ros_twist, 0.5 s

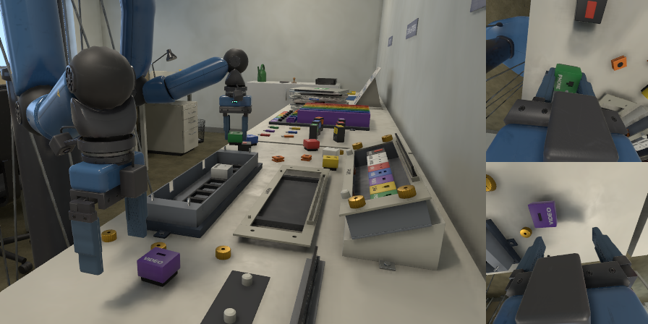R 370 -410 867, 0 0 -100, 0 -100 0, 94. L 326 280 883, 1 0 -100, 98 19 1, 44. Base. Camera 664 -804 1118, -27 92 -27, 96 28 2

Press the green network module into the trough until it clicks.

right_twist: {linear: {x: 0.000, y: 0.000, z: 0.000}, angular: {x: 0.00, y: 0.00, z: 0.00}}
right_gripper: {position: 0.094}
left_twist: {linear: {x: 0.019, y: -0.261, z: 0.028}, angular: {x: -0.02, y: -0.04, z: -0.11}}
left_gripper: {position: 0.034}
cmd_vel: {linear: {x: 0.000, y: 0.000}, angular: {z: 0.000}}
